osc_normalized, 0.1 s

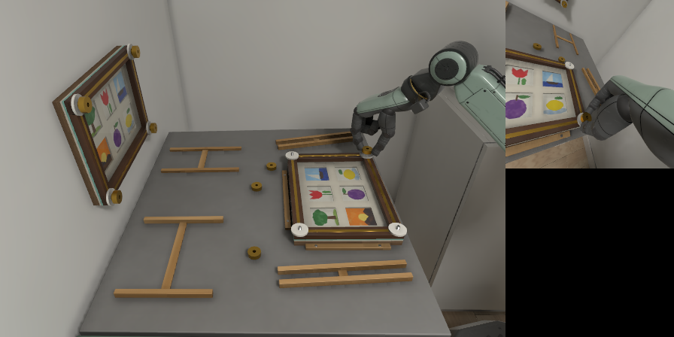R 566 80 835, 3 0 -100, 99 11 3, 9, tips 18 37 149, 22 74 150, 8 54 84, -13 50 75. Base. Camera 186 765 1306, 63 -52 -58, -66 -75 -4

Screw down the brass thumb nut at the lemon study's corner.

[0.000, 0.000, 0.000, 0.000, 0.000, 0.000, 0.76, -0.005, -0.013, 0.001, -0.001, 0.014, 0.000, 0.000, 0.000, 0.000, 0.000, 0.000, 0.000, 0.000, 0.000, 0.000]
